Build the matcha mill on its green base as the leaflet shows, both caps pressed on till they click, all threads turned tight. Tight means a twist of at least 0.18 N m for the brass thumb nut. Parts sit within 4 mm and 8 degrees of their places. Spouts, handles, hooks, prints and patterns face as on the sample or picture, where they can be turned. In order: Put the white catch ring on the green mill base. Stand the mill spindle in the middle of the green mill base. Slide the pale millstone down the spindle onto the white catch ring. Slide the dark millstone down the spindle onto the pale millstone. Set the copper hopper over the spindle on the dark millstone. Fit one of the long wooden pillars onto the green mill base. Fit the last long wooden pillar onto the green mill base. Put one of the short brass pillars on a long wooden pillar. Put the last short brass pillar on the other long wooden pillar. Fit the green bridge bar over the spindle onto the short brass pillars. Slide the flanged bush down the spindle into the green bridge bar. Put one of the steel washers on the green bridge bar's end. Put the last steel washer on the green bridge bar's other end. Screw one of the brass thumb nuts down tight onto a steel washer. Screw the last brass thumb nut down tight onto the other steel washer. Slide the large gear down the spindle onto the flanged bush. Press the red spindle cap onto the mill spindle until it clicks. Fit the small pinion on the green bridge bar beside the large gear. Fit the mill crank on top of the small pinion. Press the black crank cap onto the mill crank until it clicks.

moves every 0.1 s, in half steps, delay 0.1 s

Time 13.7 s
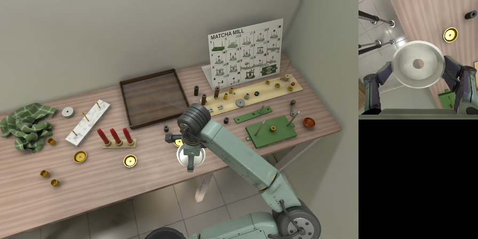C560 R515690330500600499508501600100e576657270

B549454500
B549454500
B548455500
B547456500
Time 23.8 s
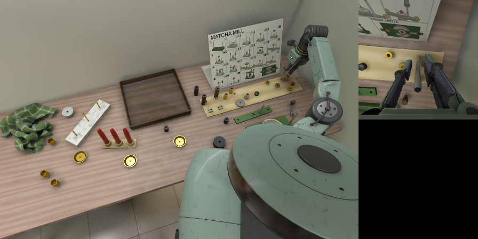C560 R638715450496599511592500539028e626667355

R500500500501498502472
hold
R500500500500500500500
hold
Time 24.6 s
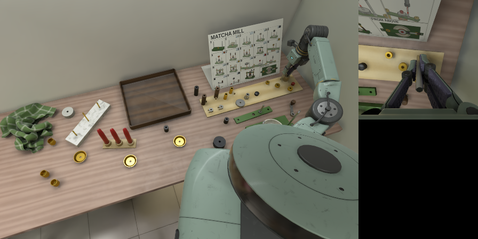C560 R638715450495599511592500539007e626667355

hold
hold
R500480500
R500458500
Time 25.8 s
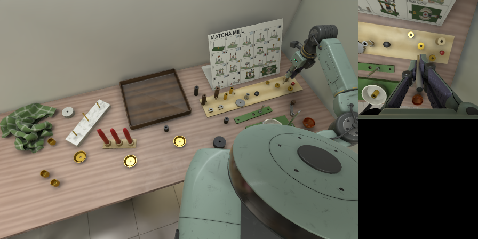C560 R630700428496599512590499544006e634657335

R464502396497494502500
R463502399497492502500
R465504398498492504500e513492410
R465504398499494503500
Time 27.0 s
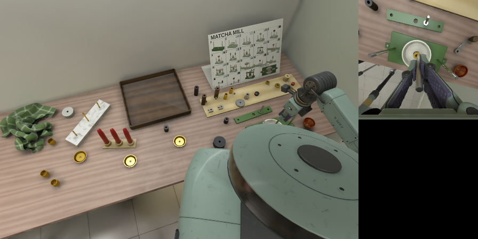C560 R609701372493599510584500554006e639656282

R500500500500500500500
hold
R500502500
R499512498
R501522497
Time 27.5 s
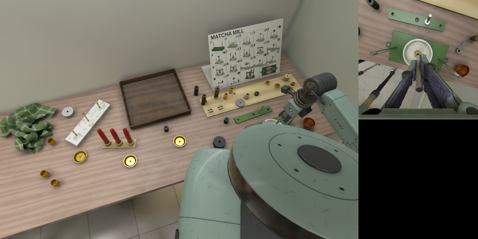C560 R609701372493599510584500554006e639656281

R501526497
R499522498
R500516500
R500512500
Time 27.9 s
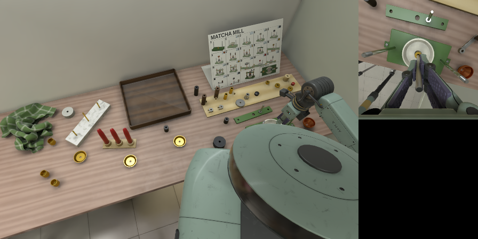C560 R609705372493599510584500554006e640658280

R500508500
hold
hold
hold
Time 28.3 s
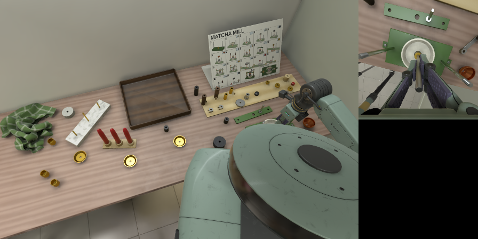C560 R609707372493599511584500554006e640659280

R500512500
R500526500
R499528498
R499520498
R499510498
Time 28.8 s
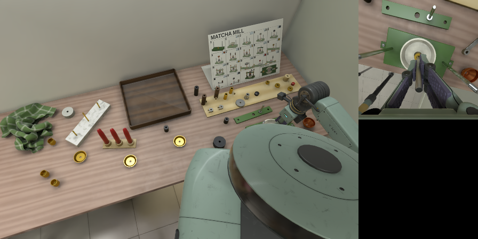C560 R609711372493599511584500554006e640661280

hold
hold
R500502500499500498510
R500502500499500498509
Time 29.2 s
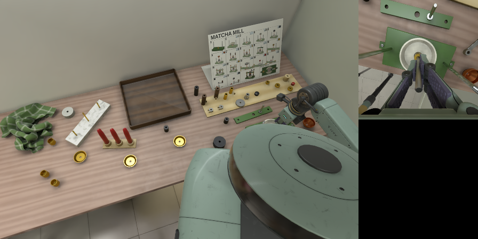C560 R609712372493599511584500554006e641661280

hold
hold
hold
hold
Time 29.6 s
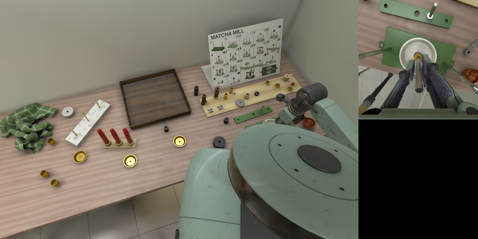C560 R609713372494599511584499554015e641661280

hold
R500480500
R500458500
R500430500499500503500
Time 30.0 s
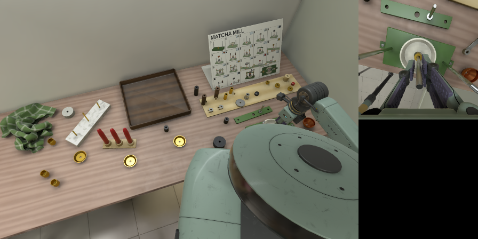C560 R609710372494599511584499554015e640660280

R500412500
R500400500
R496404500500498500540
R483440503500498500540
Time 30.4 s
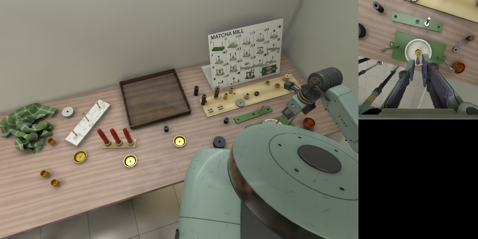C560 R609692372493599510584500554015e638654281

R472476504498498501540e501492518
R478498501498500501540e504504516
R491502500500500500540
R500500500500500500537
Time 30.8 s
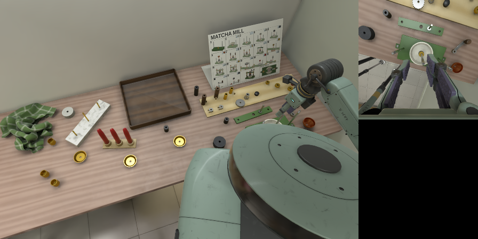C560 R604687372493599510583501555042e638651284

hold
hold
hold
hold
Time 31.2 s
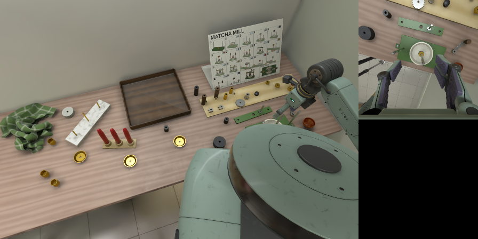C560 R605686372493599510583501555074e638651284

hold
Re505510504
Re514526513
hold
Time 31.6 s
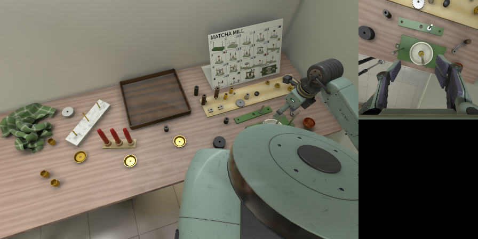C560 R605686372493599510583501555074e638652285

hold
hold
hold
B500503500
B499510500
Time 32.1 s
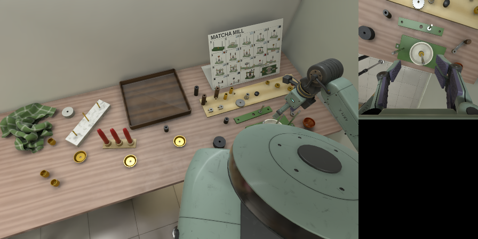C560 R605686372493599510583501555074e639654286

B499519500
B499527501
B499533501
B499537501
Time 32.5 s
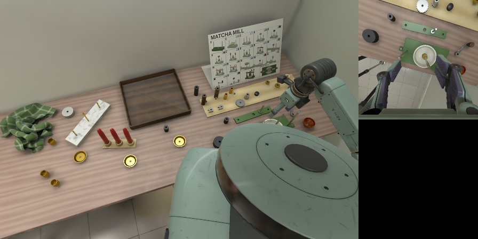C560 R598686373493599510583501555074e633654287

B499539500
B499538500
B499535500
B499530501
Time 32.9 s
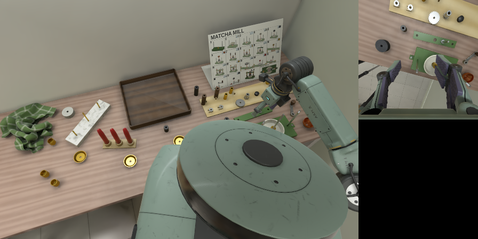C560 R582686375493599510583501555074e617654289

B500523501
B500515500
hold
hold
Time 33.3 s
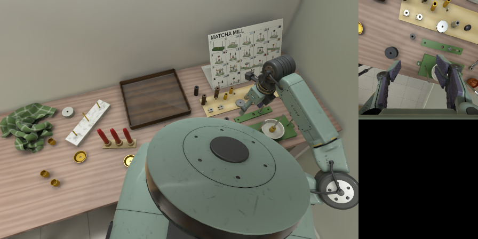C560 R571686376493599510583500556074e607654290

hold
hold
hold
R478502501500498500500
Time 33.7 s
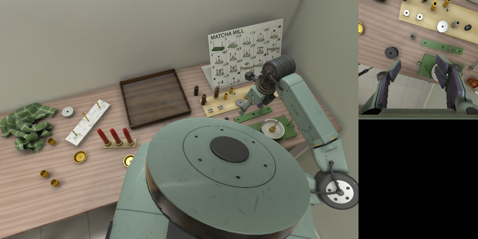C560 R572686376493599510583501556074e607654290

R454504508501496502500
R423506523503494501500
R404508534503494501500
R395510537501492502500e501494594
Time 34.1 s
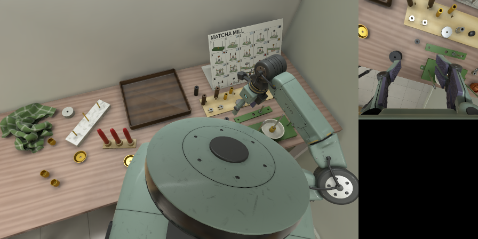C560 R563687378492599511582500557074e607652295

R389510536502492503500e499504604
R387510528504492502500e496514610
R385508520504492502500e486504605
R384508511504492502500e480510610
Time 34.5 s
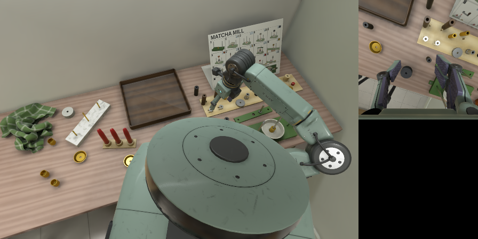C560 R541689386491599511579500562074e606651315

R383510505502492503500e470502605
R385510496502492503500e463506604
R386510489504492502500e455502599
R387510484504492502500e448508603
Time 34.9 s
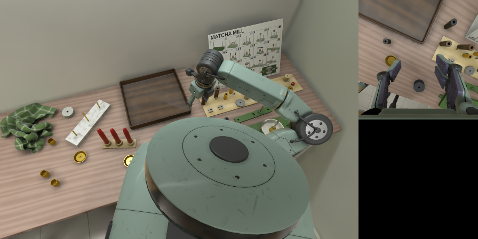C560 R520691387489599512575500566074e600652337

R385510485502490503500e437502600
R387508495502490503500e425510603
R388508506502492503500e416502591
R384508511502492503500e407508592
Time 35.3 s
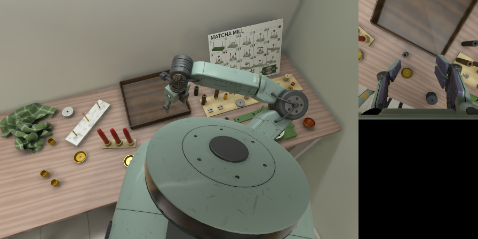C560 R493693385487598513571500571074e587652358

R384510511502492503500e401510584
R384510511502492503500e402504570
R388510513505492504500e395510562
R388508513505492504500e395520558
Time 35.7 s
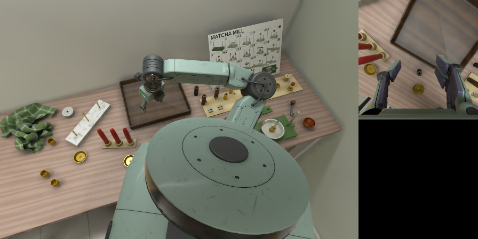C560 R469695387485598513566500575074e567653376

R385510513502492503500e395514546
R387510512502492503500e398502531
R385508513503492505500e397498522
R385508513503492505500e399500516
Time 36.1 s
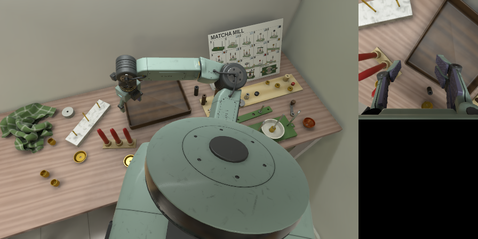C560 R446697390483598513562500578074e545655386

R386508514502492503500e398502510
R386510514504490502500e396504504
R384510515505492504500e396510499
R388508513503492505500
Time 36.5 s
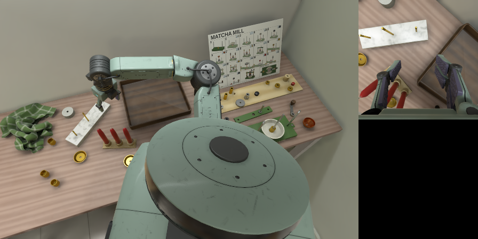C560 R422699392481597513557500582074e522655389

R389510515502492503500
R392518516502492503500
R392530516503492505500
R400546514503492505500
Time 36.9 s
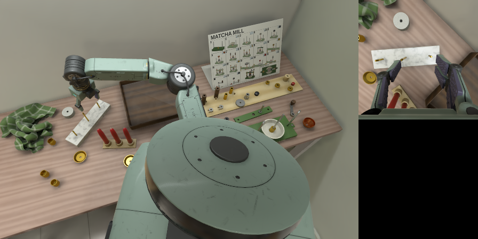C560 R398702395478597513552500585074e500658387

R407558514502494503500
R407566514502494503500
R411566514504494502500
R429554513505494504500
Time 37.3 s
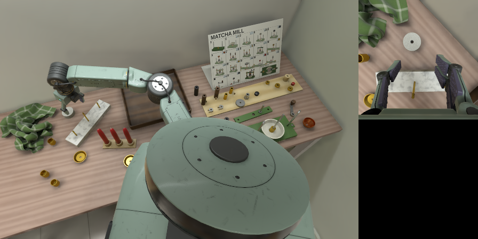C560 R378712397476596512548501588074e482666382

R453534511
R476516511
R492506507
hold
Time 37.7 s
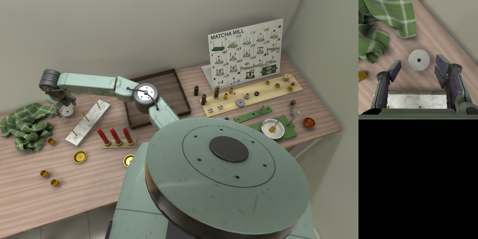C560 R366721398475596513545500589074e471671376

hold
hold
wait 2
R501500502
hold
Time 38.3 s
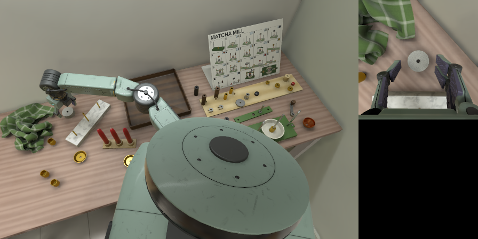C560 R367721399474596514545500589074e471671376

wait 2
R498512501
R496522500498498501500
R496528500
R498526501
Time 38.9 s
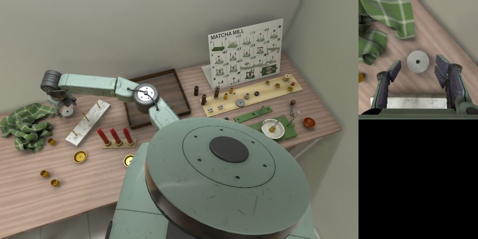C560 R366723399474596513545500589074e471673377

R500522500
R500518500
R500510500
hold
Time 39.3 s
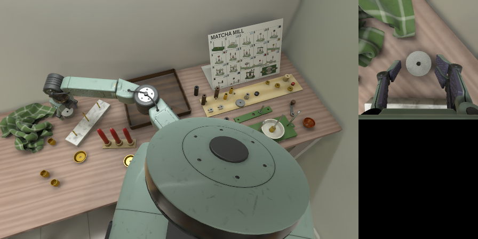C560 R366728399473596513545501589074e471675377

hold
R500500500500500500474
hold
hold
